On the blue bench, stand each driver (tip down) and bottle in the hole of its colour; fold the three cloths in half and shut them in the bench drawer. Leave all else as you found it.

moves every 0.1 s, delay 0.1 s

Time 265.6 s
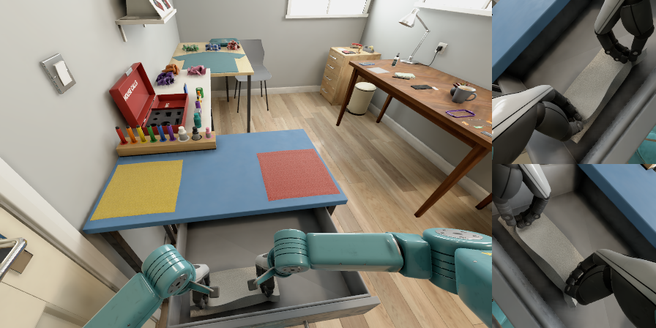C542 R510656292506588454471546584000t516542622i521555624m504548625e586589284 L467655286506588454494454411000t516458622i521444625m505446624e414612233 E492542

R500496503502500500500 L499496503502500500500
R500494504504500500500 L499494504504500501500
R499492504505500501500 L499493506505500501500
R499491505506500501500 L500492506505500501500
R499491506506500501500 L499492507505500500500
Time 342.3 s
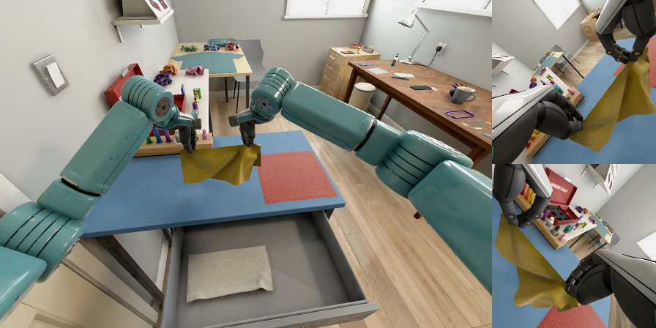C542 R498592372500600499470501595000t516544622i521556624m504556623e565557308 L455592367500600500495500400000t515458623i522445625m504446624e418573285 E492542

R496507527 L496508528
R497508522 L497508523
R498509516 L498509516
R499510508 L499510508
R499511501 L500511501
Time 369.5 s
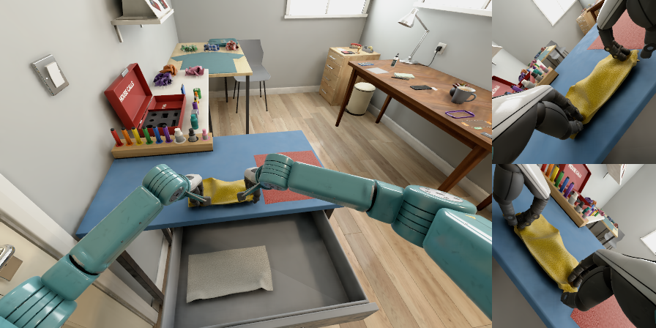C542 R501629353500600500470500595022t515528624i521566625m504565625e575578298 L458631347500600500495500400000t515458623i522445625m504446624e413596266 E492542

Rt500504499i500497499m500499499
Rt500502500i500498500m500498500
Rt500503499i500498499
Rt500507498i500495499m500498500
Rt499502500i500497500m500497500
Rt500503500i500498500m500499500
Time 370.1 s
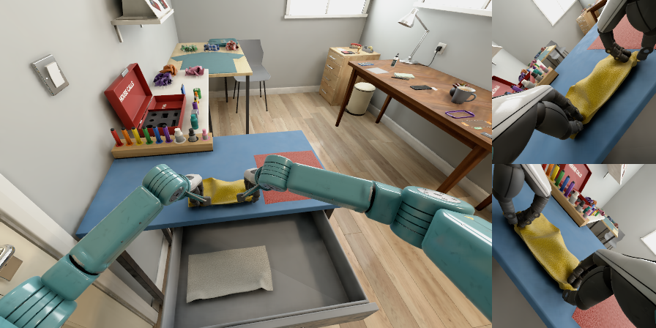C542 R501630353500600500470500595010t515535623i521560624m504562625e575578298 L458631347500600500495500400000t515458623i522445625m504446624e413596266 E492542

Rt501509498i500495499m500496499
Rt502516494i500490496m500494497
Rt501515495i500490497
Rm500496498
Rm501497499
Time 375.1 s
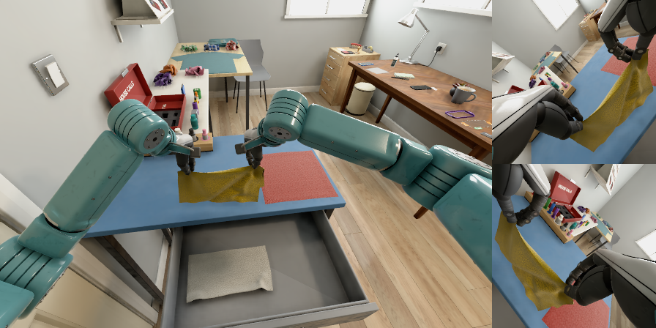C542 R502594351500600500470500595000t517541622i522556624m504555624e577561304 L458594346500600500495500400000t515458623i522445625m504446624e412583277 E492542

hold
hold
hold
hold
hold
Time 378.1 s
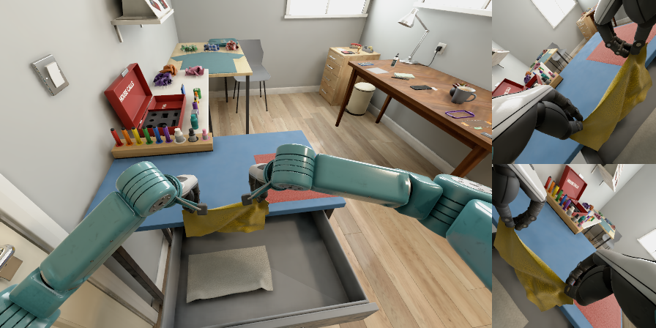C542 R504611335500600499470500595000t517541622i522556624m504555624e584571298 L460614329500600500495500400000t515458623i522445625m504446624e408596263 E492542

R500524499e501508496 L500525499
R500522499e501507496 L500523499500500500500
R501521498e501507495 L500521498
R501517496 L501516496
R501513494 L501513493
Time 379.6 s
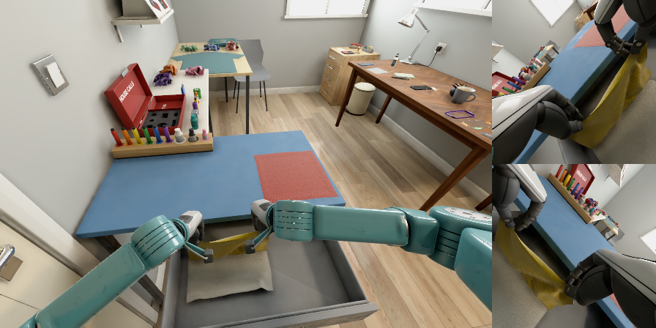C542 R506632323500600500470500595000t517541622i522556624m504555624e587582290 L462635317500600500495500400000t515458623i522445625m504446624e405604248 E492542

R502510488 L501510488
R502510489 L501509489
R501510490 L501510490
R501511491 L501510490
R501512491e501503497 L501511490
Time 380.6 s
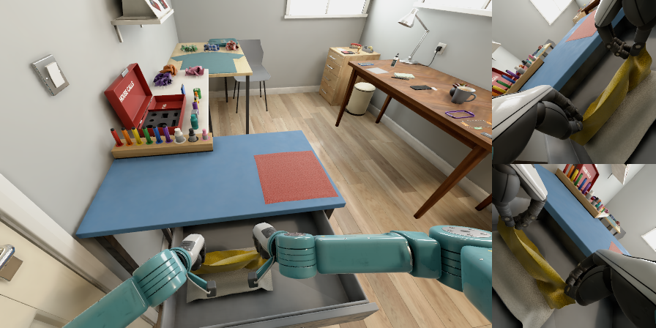C542 R507643312500600500470500595000t517541622i522556624m504555624e588588284 L463646306500600500495500400000t515457623i522445625m504446624e404607238 E492542

R501511493 L501509493
R501510493 L501509493e497500495
R501509494 L501509493
R501510494 L501508493
R501510494 L501508493
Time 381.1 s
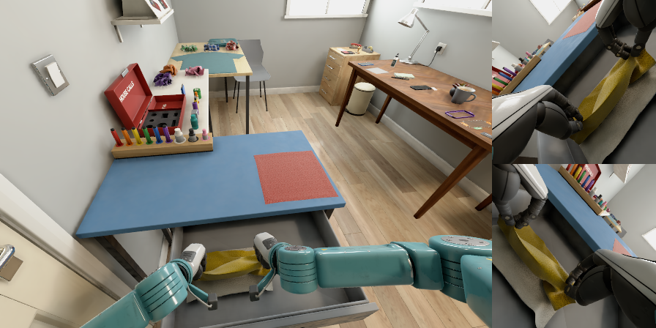C542 R508649309500600500470500595000t517541622i522556624m504555624e589590281 L464651302500600500495500400000t515457623i522445625m504446624e403608235 E492542

R501510495 L500508494
R500508496 L500507495
R500506497 L500504497
R500503498 L500502498
hold
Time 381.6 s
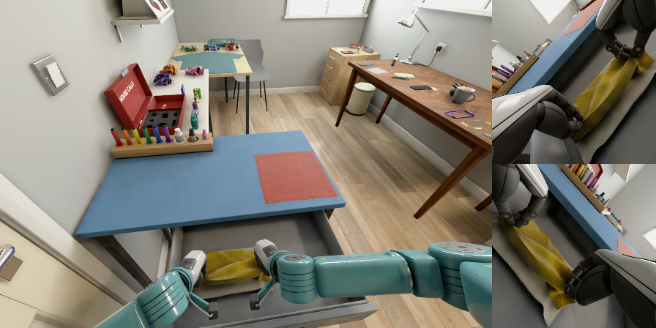C542 R508653306500600500470500595000t517541622i522556624m504555624e588592279 L464654300500600500495500400000t515457623i522445625m504446624e403608232 E492542

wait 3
R501501499 L501501499
R501502497 L501502498
R501503495 L501503496
R501504494 L501504494
R501506493 L501504493
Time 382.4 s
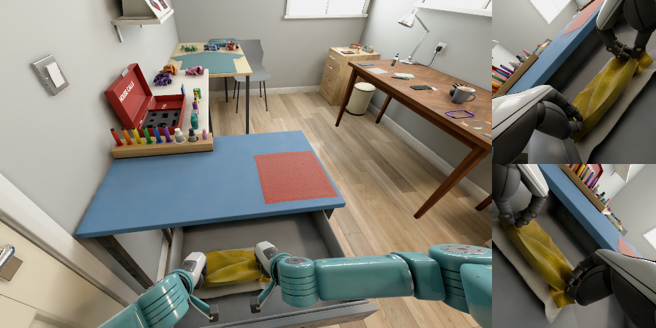C542 R508654305500600500470500595000t517541622i522556624m504555624e589593279 L464655299500600500495500400000t515457623i522445625m504446624e403608232 E492542

R501506492e500502499 L500504494
R501505493 L500504494
R501504494 L501504494
R501504493 L501503494
R501503493 L501502494
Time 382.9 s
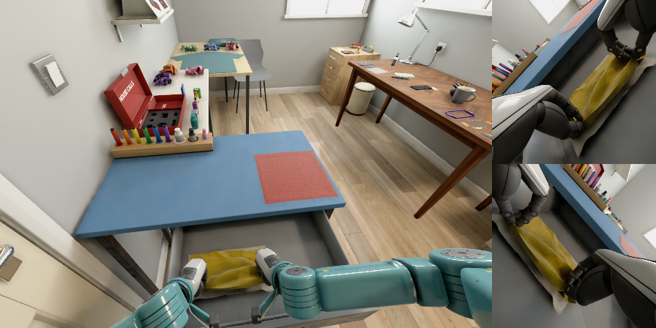C542 R509656301500600500470500595000t517541622i522556624m504555624e589594277 L465657295500600500495500400000t515457623i522445625m504446624e403609229 E492542

R501503495 L501502495
R500502496 L500502497
R500501498 L500501498
hold
hold
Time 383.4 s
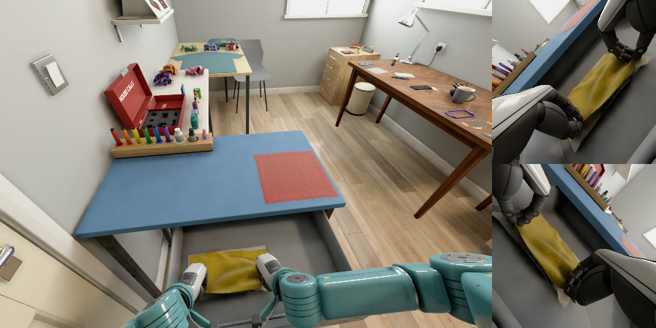C542 R509657299500600500470500595000t517541622i522556624m504555624e589595276 L465658293500600500495500400000t515457623i522445625m504446624e403609227 E492542

hold
R500500499499500500500
R501500498498500500500
R501500496496500499500 L500500499499500500500
R501500495494500499500 L500500499498500500500
R500500495493500499500 L500500499
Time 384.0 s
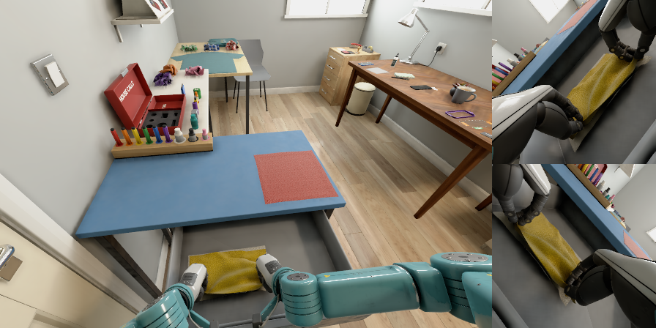C542 R509657298501600495470505595000t517541622i522556624m504555624e589594276 L465658293500600499495499400000t515457623i522445625m504446624e403609227 E492542

R501500495493500499500 L500500499499500500500
R501500495493500499500 L500500499498500499500
R501500495493500499500 L500500499
R501500495493500499500 L500500499499500500500
R501500495494500499500 L500500498499500500500
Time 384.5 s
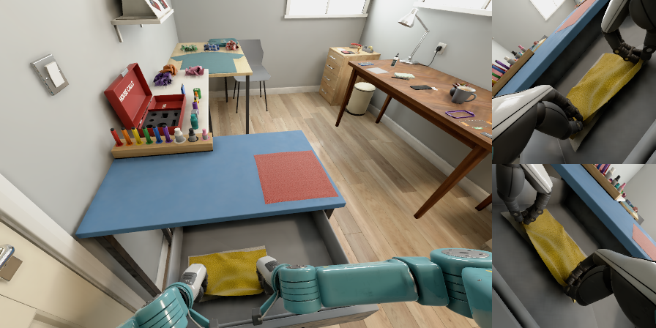C542 R510657294502598481470518594000t517541622i522556624m504554624e589593278 L465658292501600496495496400000t515457623i522445625m504446624e403609228 E492542

R501500496495500499500 L501500499499500500500
R501500497496500499500 L500500499499500500500
hold
hold
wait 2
R500497502501500501500 L500497502
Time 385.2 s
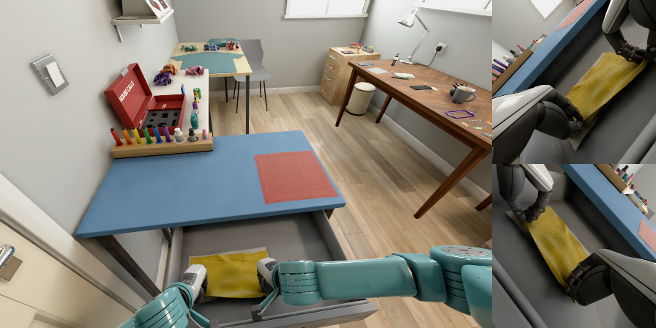C542 R510657293503597476470524592000t517541622i522556624m504554624e589593278 L465657292501600495495495400000t515457623i522445625m504446624e403609228 E492542

R499494504503500501500 L499494504501500500500
R499490507505500501500e500495504 L499490507502500500500
R498488509506500500500 L499488509503500501500
R498487511506500501500 L499487510503500501500
R498487511506500501500 L499487510502500500500
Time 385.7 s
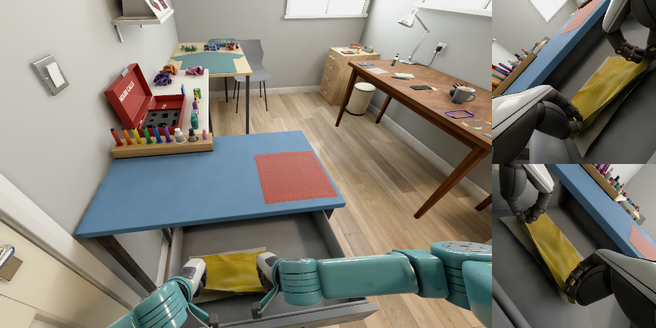C542 R510653296502599483470517594000t517541622i522556624m504554624e589592280 L465653295500600498495498400000t515457623i522445625m504446624e403609229 E492542

R499487511505500501500 L499487510501500500500e498497510
R498487511505500501500 L498487511501500500500e498497512
R498487511505500500500 L498487511
R498488511505500500500 L498487511
R498488511505500501500 L499487511
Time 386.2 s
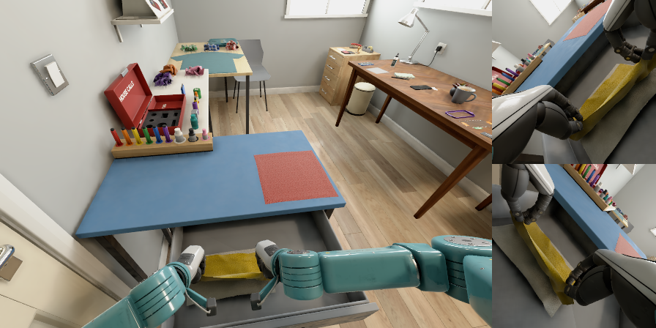C542 R509646302501600493470507595000t517541622i522556624m504554624e589590281 L464646301500600500495500400000t515457623i522445625m504446624e402608234 E492542

R499488512504500501500 L499488512
R499488512504500500500 L498488512
R498488512503500500500 L498489511
R498489511502500500500 L498490510
R499490511 L499490511
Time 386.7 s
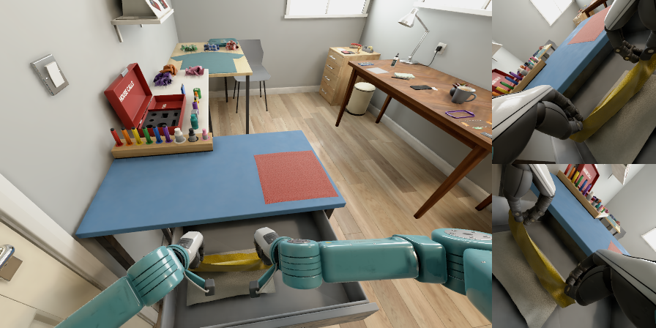C542 R508640309500600499470501595000t517541622i522556624m504554624e589588283 L463640306500600500495500400000t515457623i522445625m504446624e403606239 E492542

R499491512 L499490511
R498491512 L499491510
R498492511e499492507 L498492510
R498493511 L498493510
R499495511 L499495509
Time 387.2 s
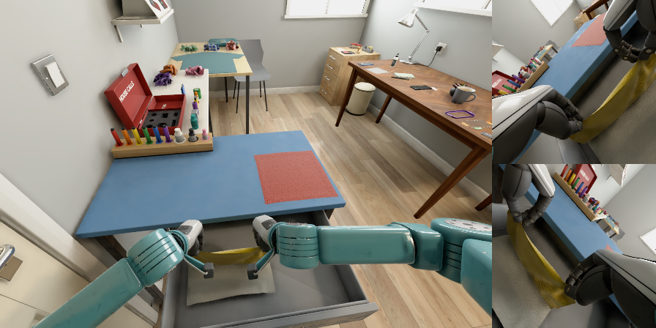C542 R507635315500600500470500595000t517541622i522556624m504554624e588585286 L463636312500600500495500400000t515457623i522445625m504446624e404605244 E492542

R499497511 L499497508
R499498510 L499499508
R499499509 L499499508
R499500508 L499499506
R499500506 L499499504
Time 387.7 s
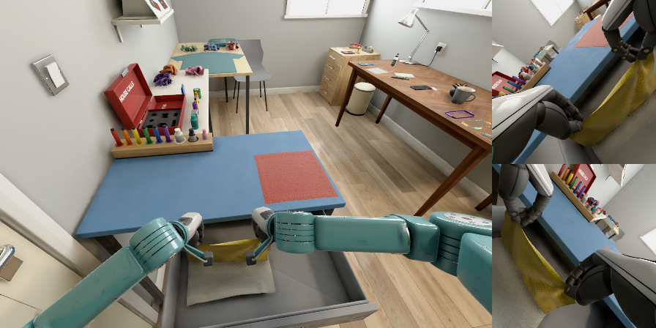C542 R506634320500600500470500595000t517541622i522556624m504554624e587584288 L462634316500600500495500400000t515457623i522445625m504446624e405604247 E492542

L500500502
hold
hold
hold
hold
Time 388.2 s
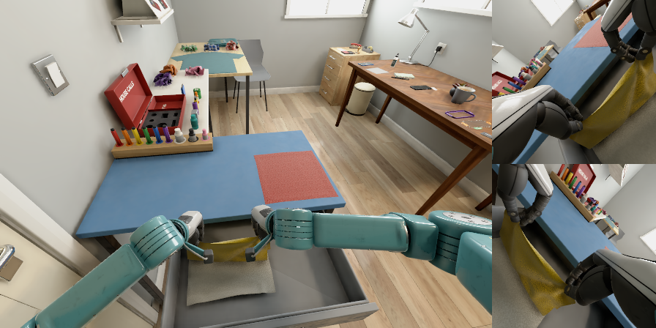C542 R506634321500600500470500595000t517541622i522556624m504554624e587583289 L462634317500600500495500400000t515457623i522445625m504446624e405604248 E492542

hold
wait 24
R500500502 L499500502
R500500504 L499500504
R499501505 L499501506
R499501506 L499501507
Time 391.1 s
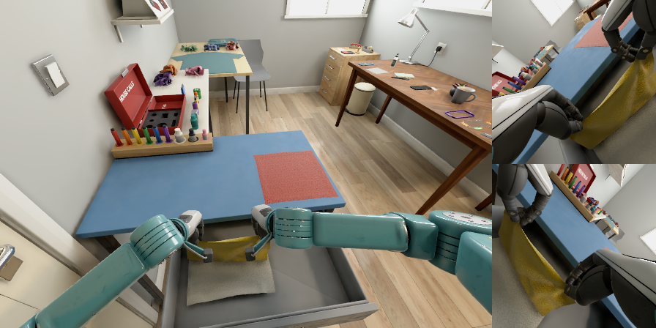C542 R506634322500600500470500595000t517541622i522556624m504554624e587583289 L462634318500600500495500400000t515457623i522445625m504446624e405604248 E492542

R499502505 L499502506
R500504502 L500504503
R500506497 L500505498
R501506494 L501506494
R501505492 L501505492
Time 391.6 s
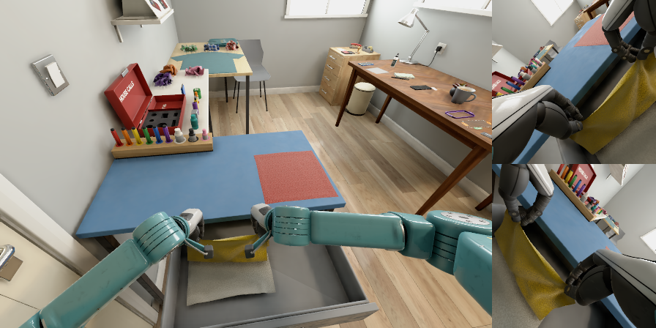C542 R506636323500600500470500595000t517541622i522556624m504554624e586584289 L461636320500600500495500400000t515457623i522445625m504446624e406604249 E492542

R502505490 L501505490
R502505489 L501505490
R502505489 L502506489
R501507489 L502507489
R501508489e502502497 L502508489e496501494
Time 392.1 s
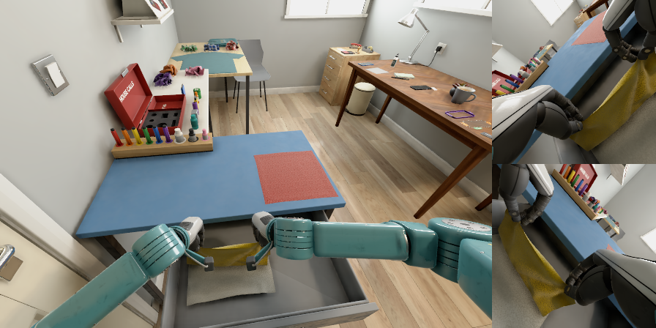C542 R507639318500600500470500595000t517541622i522556624m504554624e588586286 L462639314500600500495500400000t515457623i522445625m504446624e405606244 E492542

R501509490 L502508489e496501494
R502509490 L501509490
R502509490 L501510490
R502510490 L501510490
R501511491 L501510491
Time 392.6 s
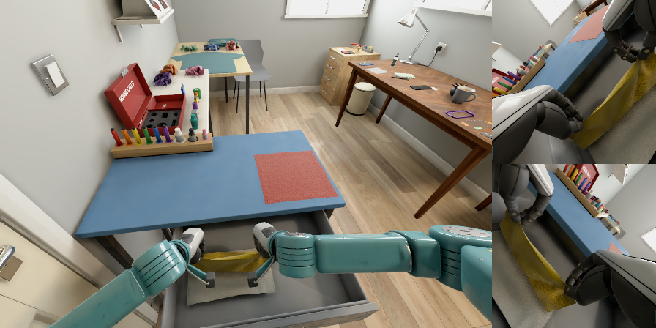C542 R507643313500600500470500595000t517541622i522556624m504554624e588588284 L463643309500600500496500400000t515457623i522445625m504446624e404606241 E492542

R501511492 L501511492
R501511492 L501512492
R501511492 L501511492
R501511492 L501510493
R501510493 L501510493
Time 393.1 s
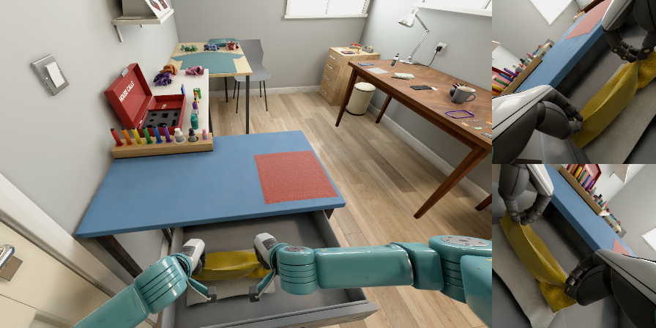C542 R508649308500600500470500595000t517541622i522556624m504554624e588591280 L464649304500600500495500400000t515457623i522445625m504446624e403608235 E492542

R501510495 L501510494
R501509495 L501510495
R500509495 L500510495
R500509496 L501509495
R501508496 L500507496
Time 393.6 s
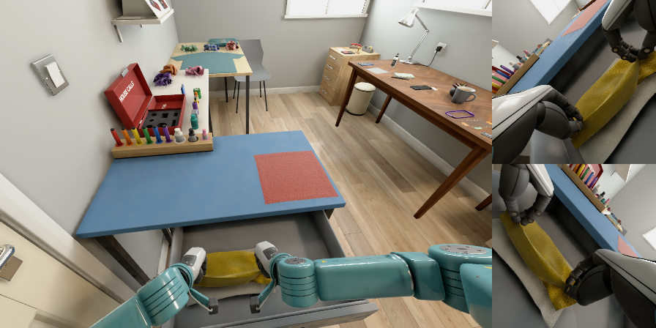C542 R508654305500600500470500595000t517541622i522556624m504554624e588593279 L464654302500600500495500400000t515457623i522445625m504446624e404608233 E492542

R501505497 L500505498
L500503499
R500501500
hold
hold
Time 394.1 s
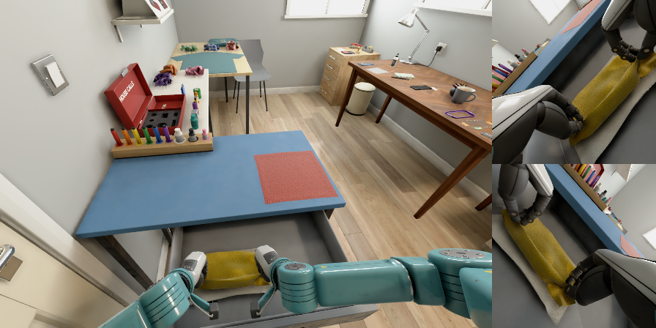C542 R509656304500600500470500595000t517541622i522556624m504554624e588594277 L464657300500600500495500400000t515457623i522445625m504446624e404609232 E492542

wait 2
R500501497 L500500499
R500501495 L500501497
R501502494e501499500 L500502496
R501502494 L501502496
R501502494 L501502497
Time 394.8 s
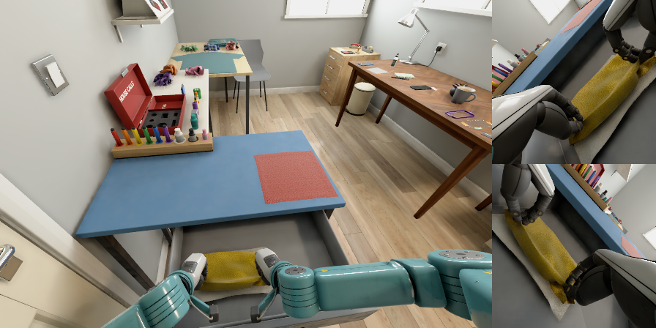C542 R509657302500600500470500595000t517541622i522556624m504554624e589594277 L464657299500600500495500400000t515457623i522445625m504446624e404609231 E492542

R501502494 L500502497
L500501498
L500501499
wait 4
Rt500511496i498491497m500498499 Lt502486494i498511495m500502499
Rt499502499i499498499m500503500 Lt501497498i498503498m500497500
Rt499491501i500507500m500509501 Lt501510501i499493500m500491502
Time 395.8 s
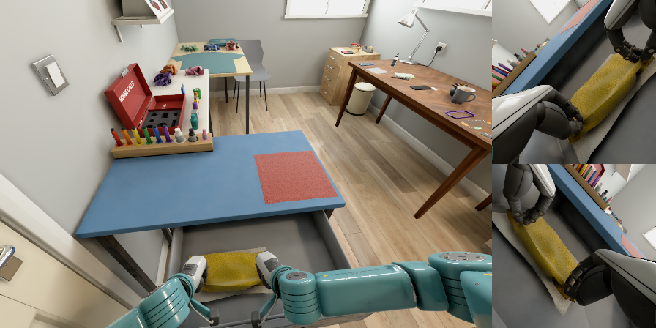C542 R509658300500600500470500595000t517541622i522556625m504554624e589595276 L464658298500600500495500400000t515457623i522445625m504446624e404609230 E492542

Rt499487502i500509501m500510502 Lt501514501i499490500m500490501
Rt499487502i500510501m500508501 Lt501515502i500489501m500492501
Ri500505501 Lt500508501i500494500
Rt500498500
hold
